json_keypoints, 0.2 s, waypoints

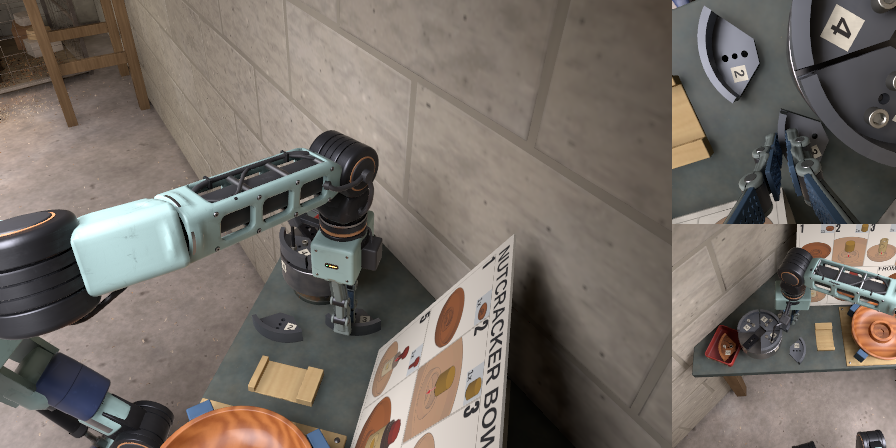R 581 149 31, 0 0 -100, 18 98 0, 8. Base. Camera 670 -415 674, -14 77 -62, 99 16 -1
{"arm": {"points": [580.4, 148.6, 151.2, 578.5, 134.9, 31.1, 583.4, 162.2, 31.2]}, "base": [0.0, 0.0, 0.000]}

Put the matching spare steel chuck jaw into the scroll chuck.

{"arm": {"points": [580.3, 148.5, 158.1, 579.1, 138.7, 38.1, 582.7, 158.4, 38.2]}, "base": [-0.1, -0.4, 0.000]}
